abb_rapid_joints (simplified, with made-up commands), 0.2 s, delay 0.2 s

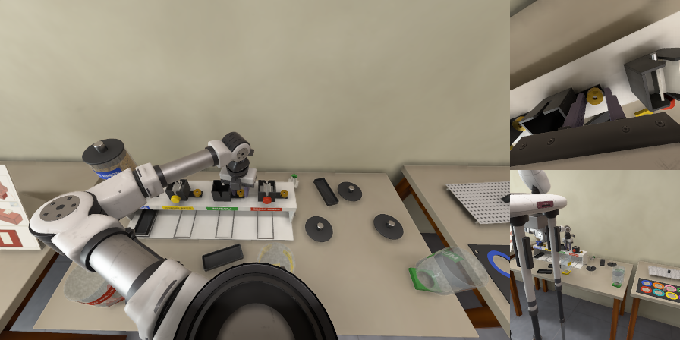R joints -69 88 97 121 95 84 -42, 650 57 152, 1 0 -100, -19 -98 0, 34. Torso joints 663. Base. Head 1 49. Camera 248 1 732, 66 1 -75, 1 -100 0
MoveAbsJ [-68.7,88.5,96.9,121.2,95.2,84.4,-42.1], v10, fine, tool0;
g_MoveTo 34.1;
Set_torso [663.2];
Set_base [0.0,0.0,0.0];
Set_head [0.5,48.6];

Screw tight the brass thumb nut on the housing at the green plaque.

MoveAbsJ [-68.9,85.6,95.8,121.2,97.2,86.8,-95.6], v60, fine, tool0;
Set_torso [666.7];
Set_base [-0.1,0.0,0.0];
